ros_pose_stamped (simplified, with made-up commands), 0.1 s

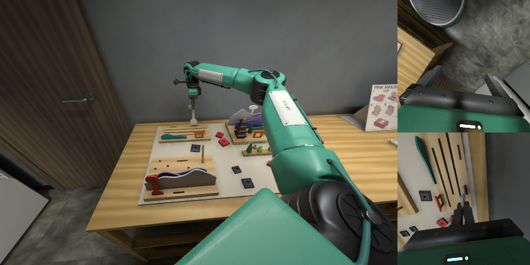R 735 -426 180, 0 1 -100, 87 -50 0, 5. L 432 364 255, 0 0 -100, 0 100 0, 110. Base. Head -34 39. Camera 126 -48 566, 64 -44 -63, -57 -82 0
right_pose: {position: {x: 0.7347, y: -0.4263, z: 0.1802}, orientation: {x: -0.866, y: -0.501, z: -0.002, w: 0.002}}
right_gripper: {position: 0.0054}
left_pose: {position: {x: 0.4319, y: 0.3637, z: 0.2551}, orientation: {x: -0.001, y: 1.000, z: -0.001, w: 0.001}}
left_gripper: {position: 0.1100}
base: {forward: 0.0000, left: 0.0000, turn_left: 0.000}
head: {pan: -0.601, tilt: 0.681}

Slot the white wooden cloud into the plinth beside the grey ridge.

right_pose: {position: {x: 0.7059, y: -0.4023, z: 0.2120}, orientation: {x: -0.865, y: -0.501, z: -0.002, w: 0.002}}
right_gripper: {position: 0.0000}
left_pose: {position: {x: 0.4318, y: 0.3638, z: 0.2552}, orientation: {x: -0.001, y: 1.000, z: -0.001, w: 0.001}}
base: {forward: -0.0003, left: -0.0001, turn_left: 0.000}
